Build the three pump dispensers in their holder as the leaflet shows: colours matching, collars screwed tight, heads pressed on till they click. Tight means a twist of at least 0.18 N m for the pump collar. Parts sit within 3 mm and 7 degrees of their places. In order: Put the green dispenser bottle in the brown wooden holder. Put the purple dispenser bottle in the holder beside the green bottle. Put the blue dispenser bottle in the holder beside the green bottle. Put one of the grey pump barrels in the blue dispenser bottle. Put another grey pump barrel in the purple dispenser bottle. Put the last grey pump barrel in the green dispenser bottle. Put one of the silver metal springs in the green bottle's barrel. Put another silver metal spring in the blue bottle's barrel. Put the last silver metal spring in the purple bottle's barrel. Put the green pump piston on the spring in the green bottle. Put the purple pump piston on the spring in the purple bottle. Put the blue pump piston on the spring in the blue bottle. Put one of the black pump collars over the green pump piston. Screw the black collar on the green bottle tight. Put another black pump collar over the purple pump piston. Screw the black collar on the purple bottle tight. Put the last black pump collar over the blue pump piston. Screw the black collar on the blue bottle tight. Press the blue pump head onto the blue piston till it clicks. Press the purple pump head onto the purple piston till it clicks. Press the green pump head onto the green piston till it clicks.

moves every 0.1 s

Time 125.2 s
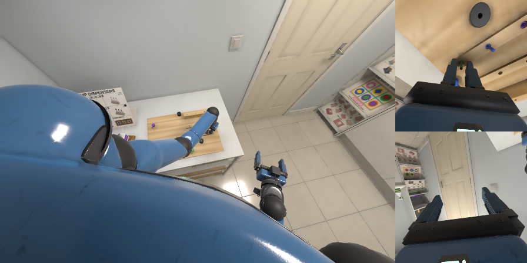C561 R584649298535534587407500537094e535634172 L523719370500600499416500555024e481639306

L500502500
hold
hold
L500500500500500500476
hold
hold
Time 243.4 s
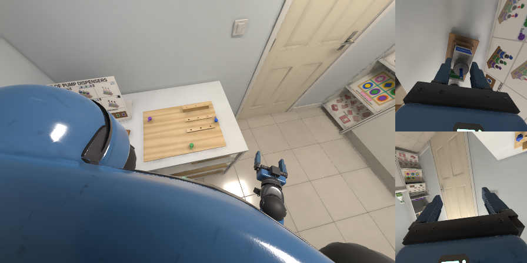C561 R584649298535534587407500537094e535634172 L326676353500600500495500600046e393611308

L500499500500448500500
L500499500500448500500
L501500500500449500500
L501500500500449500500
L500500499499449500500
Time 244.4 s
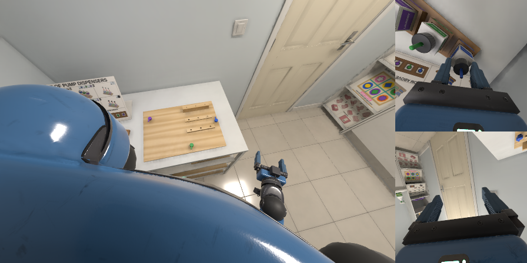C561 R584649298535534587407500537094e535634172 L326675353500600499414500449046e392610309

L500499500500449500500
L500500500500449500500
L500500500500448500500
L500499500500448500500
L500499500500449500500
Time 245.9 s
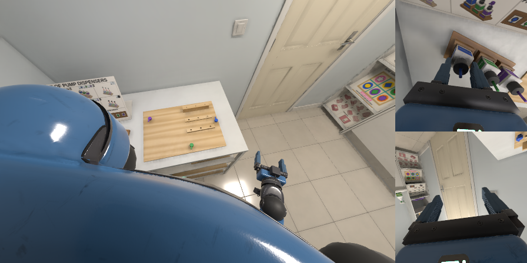C561 R584649298535534587407500537094e535634172 L326675353500600500595500532046e393611308

L500499500500490500500
hold
L500500499500500500495
hold
hold
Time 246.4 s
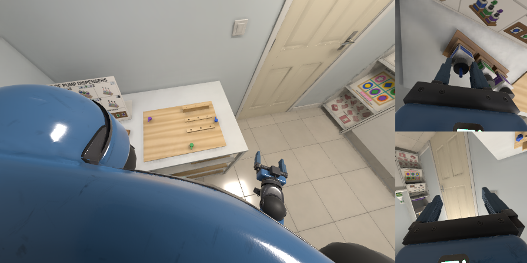C561 R584649298535534587407500537094e535634172 L326675352500600500592500540044e393611308

L500500500500500500495
hold
L500499500500500500495
hold
L500500500500501500495
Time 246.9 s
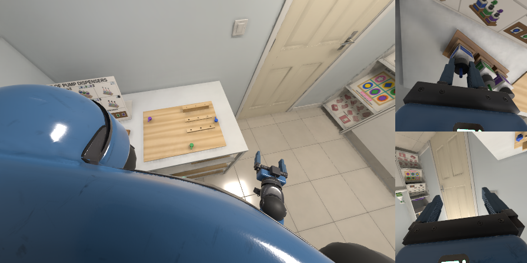C561 R584649298535534587407500537094e535634172 L326675352500600500592500540032e393611308

hold
hold
hold
hold
L500499500500521500500
L500500500500542500500
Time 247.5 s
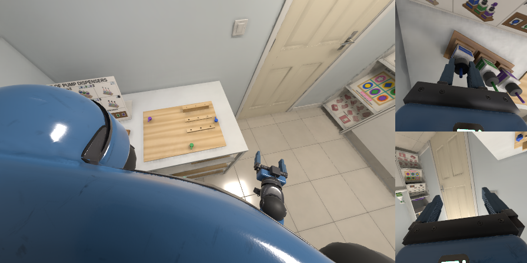C561 R584649298535534587407500537094e535634172 L326675352500600500598500518032e393611308

L500500500501549500500
L501500500501549500500
L501500500500550500500
L500500500500550500500
L500500500500550499500
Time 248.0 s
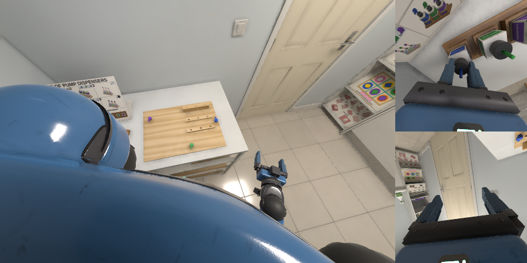C561 R584649298535534587407500537094e535634172 L326675353500600500572500431032e393611308

L501500500500550500500
L501500499500550500500
L500500499500549499500
L500500499500550499500
L500500499500550500500
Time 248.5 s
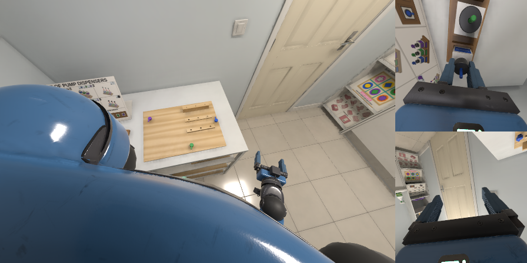C561 R584649298535534587407500537094e535634172 L326675352501600500495500400032e392610308

L501500500499550500500
L500500500499550500500
L500500499500550500500
L500500499500550500500
L500500499499550500500
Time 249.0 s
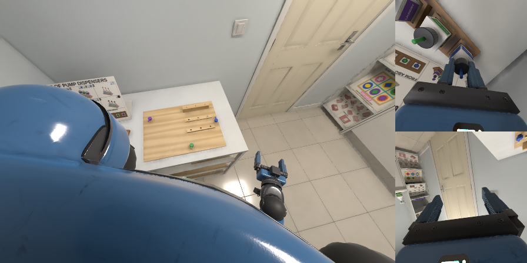C561 R584649298535534587407500537094e535634172 L326676352500600500411500454032e392611308

L500500500499550500500
L500500500500550500500
L500500500500550500500
L500500499500549500500
L500500500500550501500
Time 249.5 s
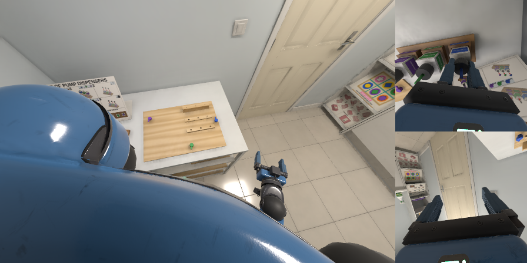C561 R584649298535534587407500537094e535634172 L326676352500600500411500546032e392611308

L500500500500550501500
L500500500500546500500
L499500500500529500500
hold
L500500500
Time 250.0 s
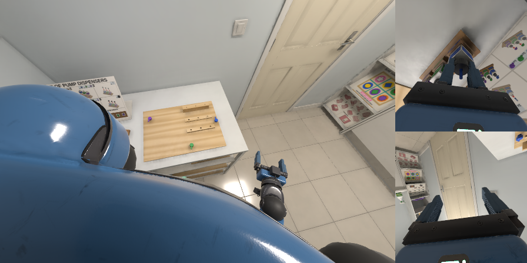C561 R584649298535534587407500537094e535634172 L326676353500600500446500584032e393611308

hold
L500500500500501500515
hold
hold
hold
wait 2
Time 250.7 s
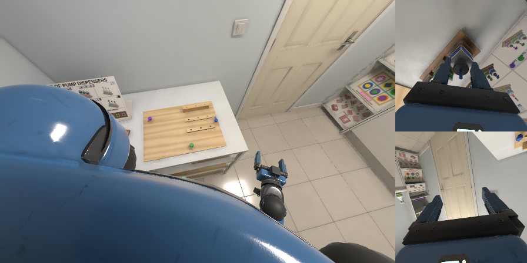C561 R584649298535534587407500537094e535634172 L326676352500600500447500585047e393611308

L500498500
L500488500
L500475500
L501463500
L502455500
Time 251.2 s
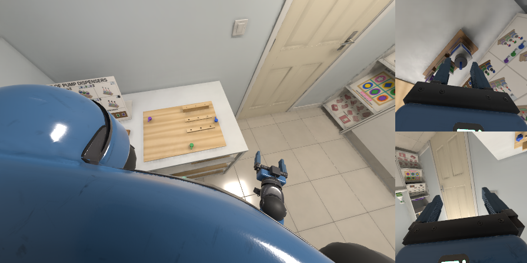C561 R584649298535534587407500537094e535634172 L326666353499600500447500585047e393611308

L507453501501500502500
L515458503503499505500
L529476506505496507500
L541494509507494508497
L548505509508493507500
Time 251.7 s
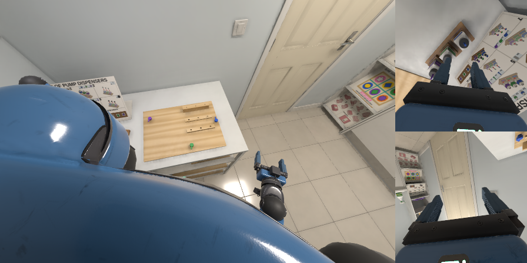C561 R584649298535534587407500537094e535634172 L338649355489599508444487582047e403623306

L551510509509493506500
L552513509508493504500
L553513509507494501500
L553513509506494499500
L553513509505493498495
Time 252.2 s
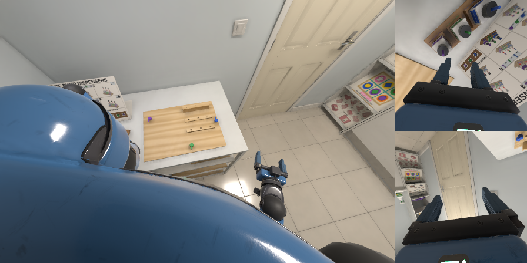C561 R584649298535534587407500537094e535634172 L366655360481596520435472571047e425640299

L554513509504493497500
L554513509504494496500
L554513509503494495500
L554513508502494494500
L554513508501494494500
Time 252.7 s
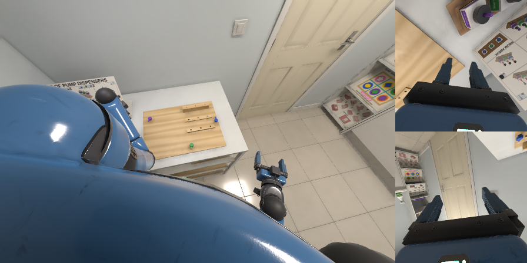C561 R584649298535534587407500537094e535634172 L396662365485596523425473561042e440647292

L554513508501494494497
L554513507500494493500
L554513507499494493497
L554512507498494493500
L554513507497494494500
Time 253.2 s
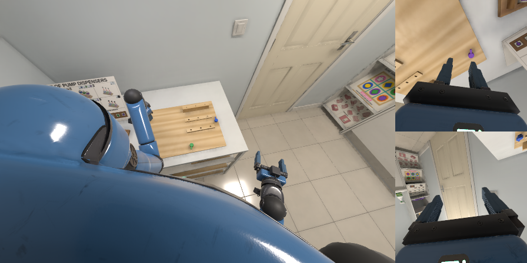C561 R584649298535534587407500537094e535634172 L426669368493597521416483551039e450649288

L554513507496494494500
L554512507495494494500
L553512507495493495500
L553512507495493496500
L553512506494494497500
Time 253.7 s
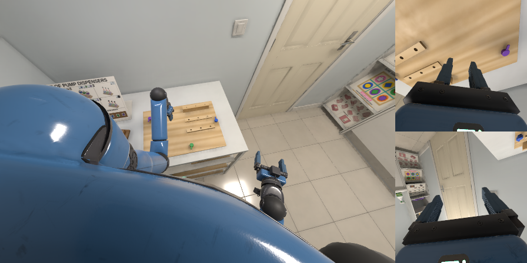C561 R584649298535534587407500537094e535634172 L452675372499599513409493542039e456648291

L553512506494494498500
L553512507494493499500
L553512507494493499500
L553512507496493499500
L553512508498493500500
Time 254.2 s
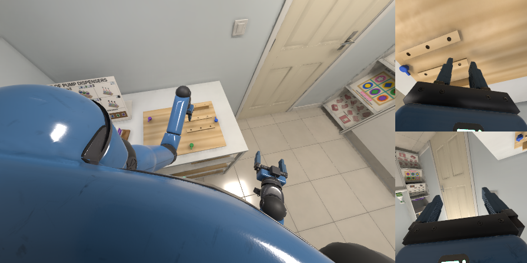C561 R584649298535534587407500537094e535634172 L485683375500600501404499529039e465645300

L553512508499493500500
L553512508500493499500
L553511508500493499500
L552511508500494499500
L552511509501494499500
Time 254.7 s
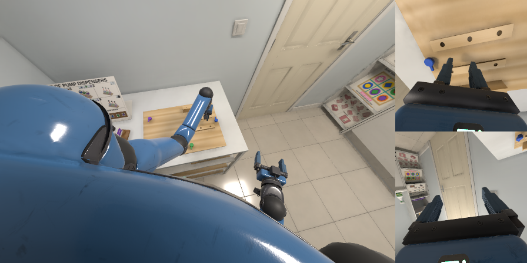C561 R584649298535534587407500537094e535634172 L511689379499600500401499517039e478638309

L549511508501494499500
L538508506500495499500
L526505505500496499500
L515502503
L509501502501499500500
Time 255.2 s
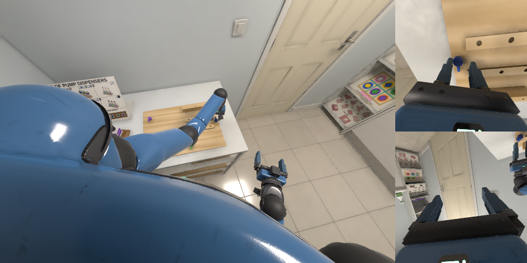C561 R584649298535534587407500537094e535634172 L532694382500600500400500508039e488630316

L504501501
L502500501
hold
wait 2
L500500500
hold
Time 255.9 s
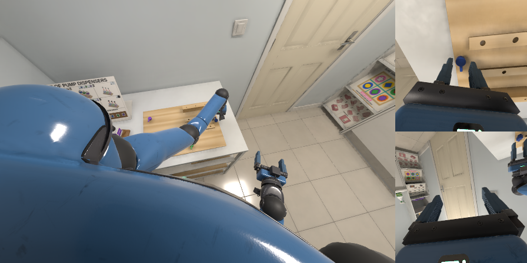C561 R584649298535534587407500537094e535634172 L534694383499600500400499507039e489629316

hold
L501506500
L501512499500500499500
L500513499
L499510500
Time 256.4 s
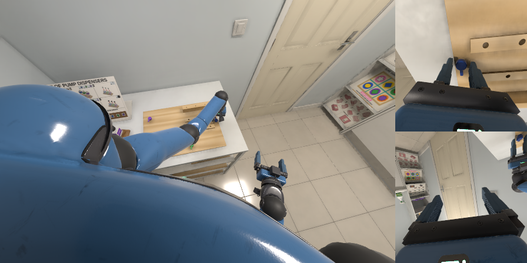C561 R584649298535534587407500537094e535634172 L534699382500600500400500507039e489629317

L500507500
L500504500
L500502500
hold
hold
L500499499500500500461
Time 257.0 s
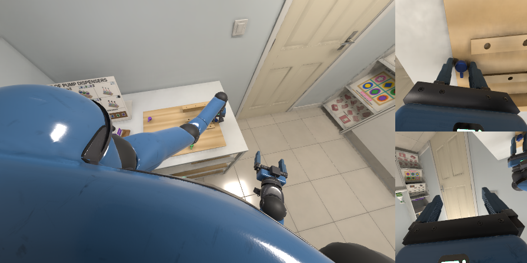C561 R584649298535534587407500537094e535634172 L534701383500600500400500507039e490628317

hold
L500500500
hold
hold
hold
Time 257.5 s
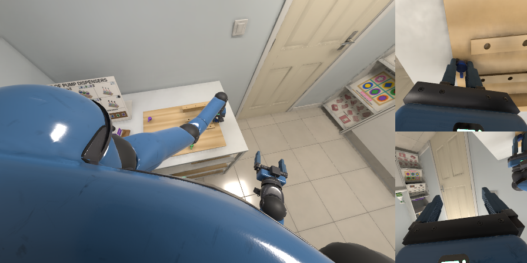C561 R584649298535534587407500537094e535634172 L534701382500600500400500507025e490628317

hold
hold
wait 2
L500487500
L496475499500498500500
L480474497500492500500
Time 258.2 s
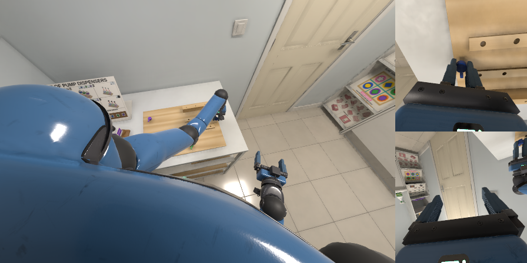C561 R584649298535534587407500537094e535634172 L533695382500600501400500506024e489629316

L462479494499485500500
L450484492499480500500
L447487492500478501500
L446489492499478501500
L446490492499478501500
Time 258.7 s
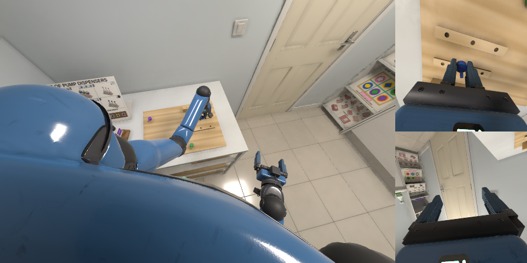C561 R584649298535534587407500537094e535634172 L505686378501600500406501467024e475640307

L446490492500478500500
L446489493501478500500
L445489493502477500500
L446489493503477500500
L446489493504478499500
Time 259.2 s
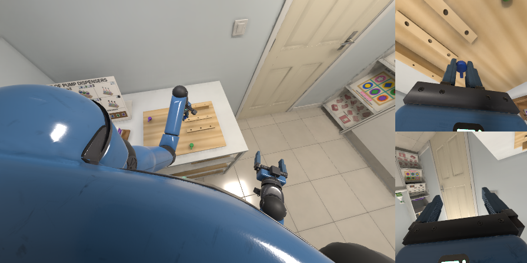C561 R584649298535534587407500537094e535634172 L479680375501600504425503434024e462646298

L446489494505478499500
L446489494506478500500
L446489494506478500500
L446488493506478500500
L446488493505478500500
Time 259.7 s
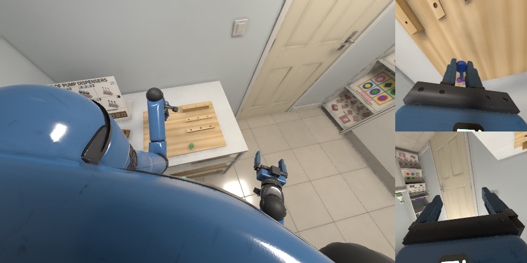C561 R584649298535534587407500537094e535634172 L449674371499599515458513410024e454649290

L446489493504478500500
L446489494504479500500
L446489494504479500500
L445489493504478500500
L445488493504478501500
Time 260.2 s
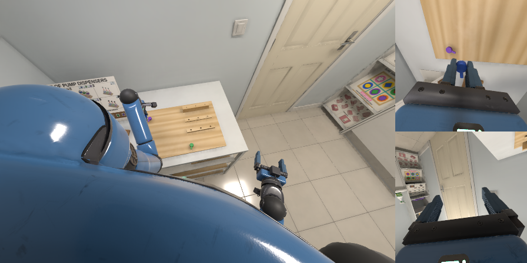C561 R584649298535534587407500537094e535634172 L416667367492597522502522402024e448648289

L446488493504478501500
L446488493504478500500
L446488493503479500500
L445489493502479499500
L446489492502479498500
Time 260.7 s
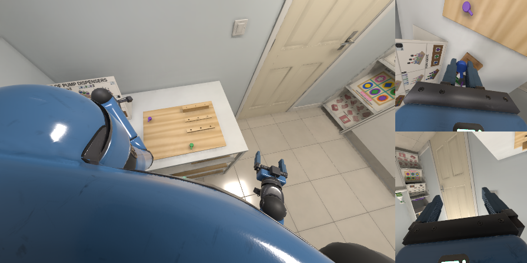C561 R584649298535534587407500537094e535634172 L386661363484596522541527413024e437645293

L447489491501479498500
L447488491500478497500
L447488491499478496500
L448488491498479495500
L449489491497479494500
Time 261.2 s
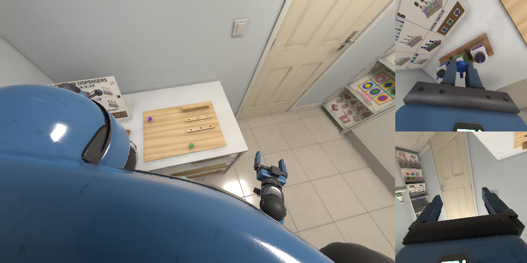C561 R584649298535534587407500537094e535634172 L357655358485598514575521437024e420637301

L448489491497479493500
L449489491496479493500
L450489491495479492500
L454495491495480492500
L460503493496483494500
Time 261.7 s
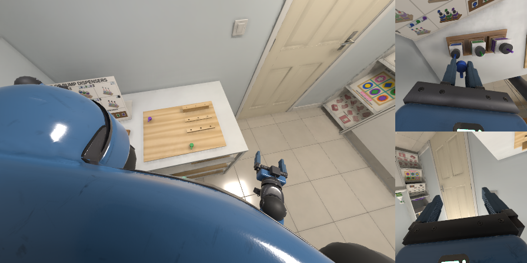C561 R584649298535534587407500537094e535634172 L332651353496600502594504467024e397616308

L477511496498490497500
L493516499499497499500
L501514501
L502508501500500500500
L501504500
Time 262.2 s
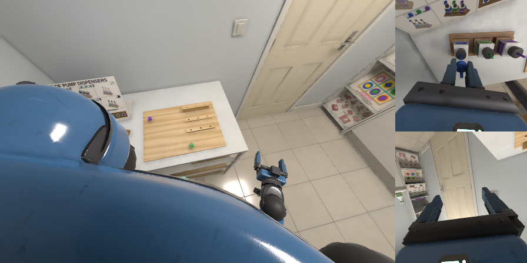C561 R584649298535534587407500537094e535634172 L326657352500600500597500475024e392610308

L500503500
hold
L500500500
hold
hold
hold
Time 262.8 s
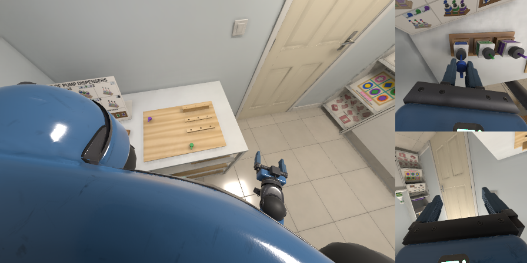C561 R584649298535534587407500537094e535634172 L326658352500600500597500475024e392610308

L500506500
L500513500500501500500
L500514500
L500511500
L500510500
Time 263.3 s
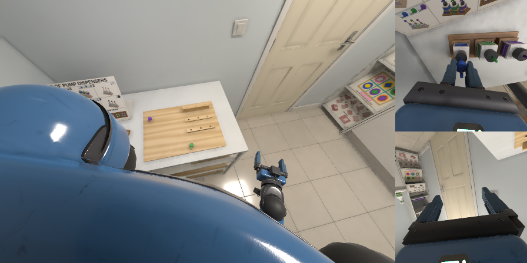C561 R584649298535534587407500537094e535634172 L326663352500600500597500474024e393611308

L500509500
L501510500
L501513500
hold
L500511500
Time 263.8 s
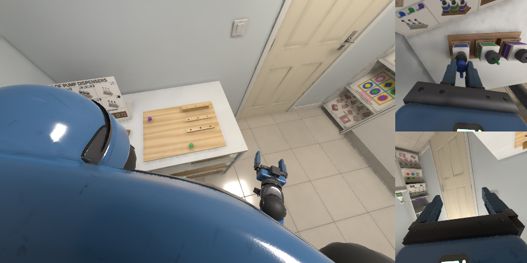C561 R584649298535534587407500537094e534634173 L326665353499600500597501474024e392611309

hold
L501507499
L501503499
L501499500
L500496500
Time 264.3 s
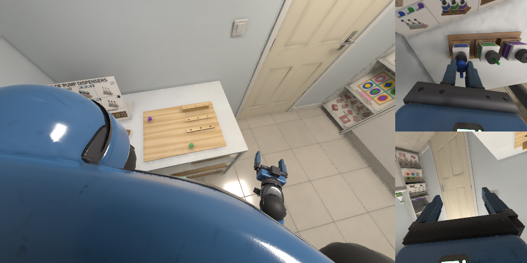C561 R584649298535534587407500537094e535634172 L326665353500600500597500474024e393611308

L500494500
hold
hold
L500498500
hold
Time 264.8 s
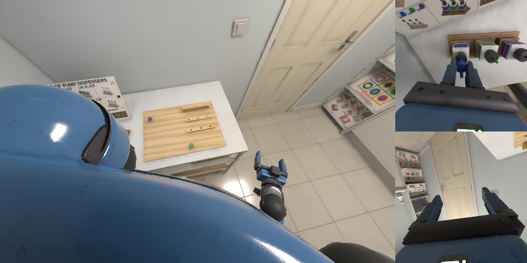C561 R584649298535534587407500537094e535634172 L326664352500600500597500474024e393611308

hold
hold
hold
hold
L501503499
L500506500500500500516
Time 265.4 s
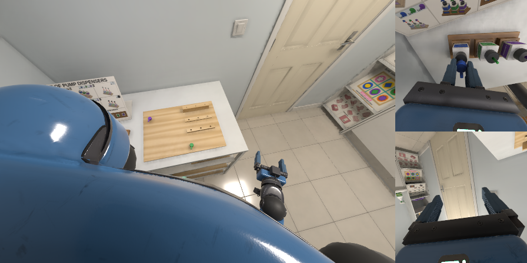C561 R584649298535534587407500537094e535634172 L326664352500600500597500474024e393611308

L500504500
hold
hold
hold
hold
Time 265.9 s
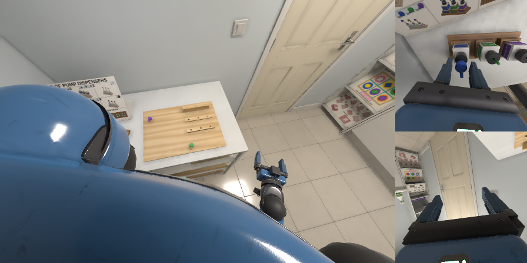C561 R584649298535534587407500537094e535634172 L326665352500600500597500474040e393611308

L500498500
L500488500
L500476500
L502465501
L507461502500503500500
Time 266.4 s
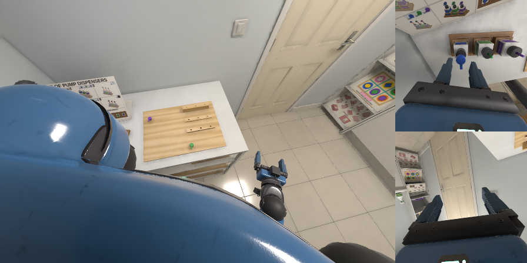C561 R584649298535534587407500537094e535634172 L327654353499600500597501474040e393610309

L517476506499516501500
L528496510497530502500
L537513514495537503500
L541521516495540503500
L542524516496541503500
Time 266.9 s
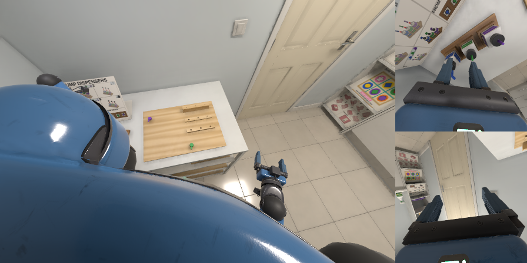C561 R584649298535534587407500537094e535634172 L345656359493600496564501423040e404620311

L541523516497540504500
L542523516498540504500
L542524517498541504500
L541524518499541505500
L541523518500540505500
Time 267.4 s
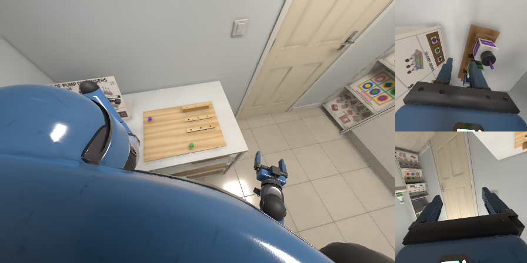C561 R584649298535534587407500537094e535634172 L365668368483599501499501400040e423634308

L542523518501540504500
L543524518502541504500
L543524518502541504500
L543523519502540504500
L544523519504540503500
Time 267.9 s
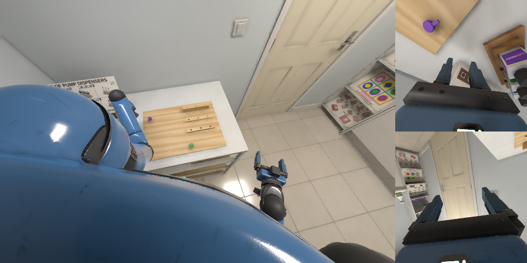C561 R584649298535534587407500537094e535634172 L391682379483597520424500435040e437643300

L544523518505540502500
L542521517505538501500
L537519515504534501500
L527514511503525501500
L518509507502516500500
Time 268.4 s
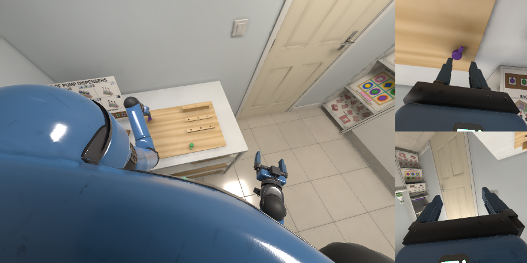C561 R584649298535534587407500537094e535634172 L410692387497594533400500490040e443646295

L510505504501509500500
L506503502501505500500
L503501501
L501500500500501500500
L500500500500501500500
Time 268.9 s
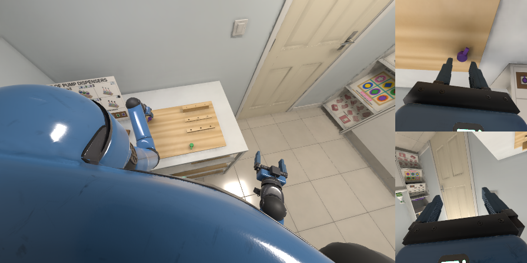C561 R584649298535534587407500537094e535634172 L413693388499594534400500498040e444646295

hold
hold
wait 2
L500506500
L500512500
L500513500
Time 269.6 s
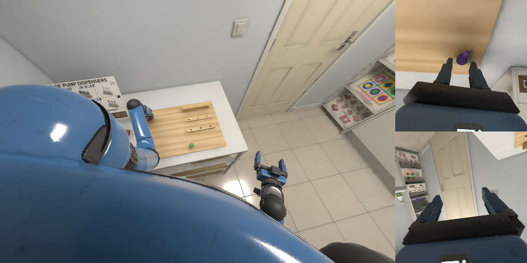C561 R584649298535534587407500537094e535634172 L413697388499594534400500498040e444646294

L500510500
L500507500
L500504500
hold
L500500500
L500500500500500500460
hold
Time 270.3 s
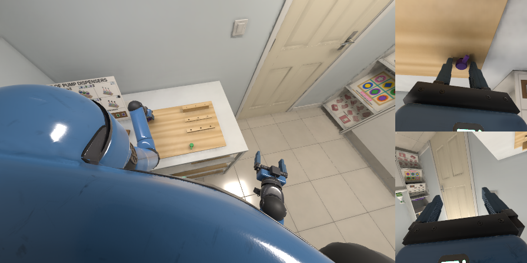C561 R584649298535534587407500537094e535634172 L413700388499594534400500498040e444646294

hold
hold
hold
hold
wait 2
L500487499
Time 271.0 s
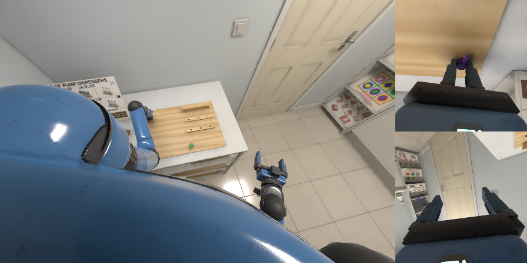C561 R584649298535534587407500537094e535634172 L413700388499594534400500498024e444646294

L498474498
L487467490500498500500
L476465481500497500500
L469465475500497500500
L466467472500496500500
